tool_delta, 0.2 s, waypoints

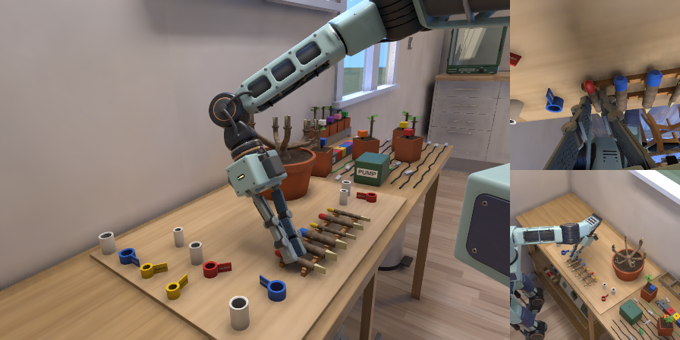R 53 331 505, 38 82 -43, 60 13 79, 17. Camera 376, -1 33 94, 100 4 0

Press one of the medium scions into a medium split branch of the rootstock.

R505500507500500500500
